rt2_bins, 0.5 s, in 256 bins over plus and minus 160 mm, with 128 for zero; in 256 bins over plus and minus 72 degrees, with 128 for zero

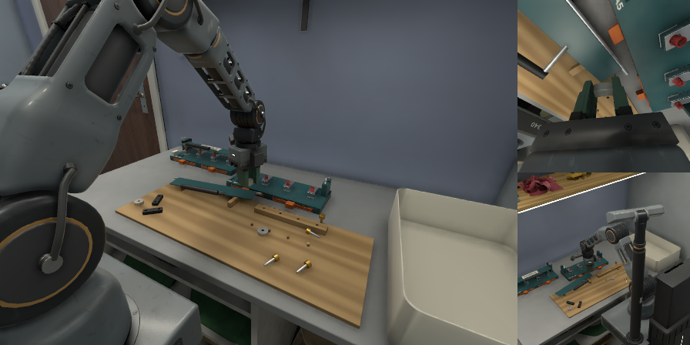R 534 14 83, -1 0 -100, 92 -38 0, 27. Base. Camera 11 -287 377, 81 42 -41, 46 -89 1

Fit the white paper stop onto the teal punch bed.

0 184 200 122 128 128 157 198 128 128 128
